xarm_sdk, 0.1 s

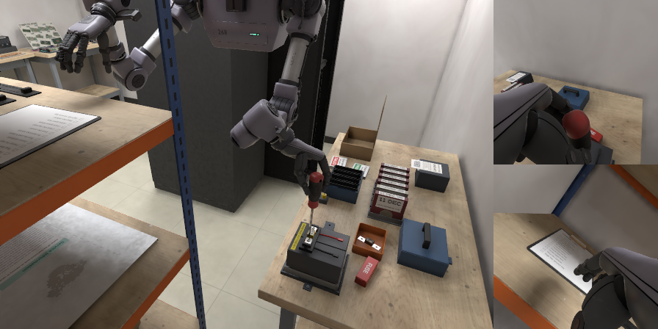R 536 -224 543, 26 -1 -97, 97 5 26, 96, tips 15 -12 123, 26 105 124, 5 106 125, -16 106 122, -40 102 103. L 484 386 292, 37 32 -87, 66 -75 0, 25, tips 16 -26 124, 22 -67 125, 5 -65 125, -12 -43 56, -28 -41 51. Base. Camera 1145 476 755, -79 -33 -52, -39 92 0
right.set_servo_cartesian([535.8, -223.7, 542.8, 165.1, 1.6, 92.8])
right.set_gripper_position(850)
right.move_thumb(15.0, -12.0, 123.1)
right.move_index(25.9, 105.4, 124.4)
right.move_middle(5.0, 106.3, 125.3)
right.move_ring(-16.1, 106.2, 121.7)
right.move_little(-39.7, 102.0, 103.2)
left.set_servo_cartesian([483.7, 385.8, 291.6, 179.9, -29.2, 41.6])
left.set_gripper_position(217)
left.move_thumb(16.0, -26.4, 124.1)
left.move_index(22.2, -66.6, 124.8)
left.move_middle(5.0, -65.4, 124.6)
left.move_ring(-11.8, -43.2, 55.6)
left.move_little(-27.8, -40.5, 50.8)
base.move(0.0, 0.0, 0.0)

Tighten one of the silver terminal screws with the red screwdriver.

right.set_servo_cartesian([535.9, -223.7, 542.9, 165.1, 1.6, 92.8])
left.set_servo_cartesian([483.9, 385.8, 292.1, 179.9, -29.1, 41.5])
left.set_gripper_position(87)
left.move_thumb(20.7, -62.7, 108.9)
left.move_index(20.3, -45.9, 117.9)
left.move_middle(5.0, -49.1, 117.2)
left.move_ring(-11.6, -43.3, 55.6)
left.move_little(-27.6, -40.6, 50.8)
